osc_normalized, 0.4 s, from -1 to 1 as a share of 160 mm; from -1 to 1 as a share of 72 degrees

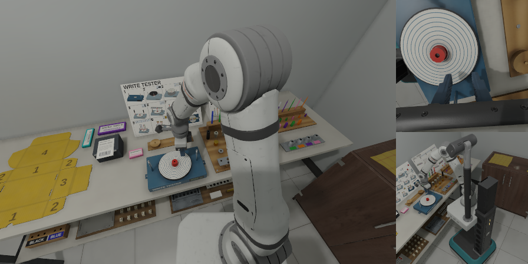R 429 220 953, 0 0 -100, 100 7 0, 34. Base. Camera 3 150 1544, 68 0 -74, 0 -100 0

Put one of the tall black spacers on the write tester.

[0.484, -0.411, 0.015, 0.001, 0.004, 0.079, 0.38, 0.000, 0.000, 0.000]
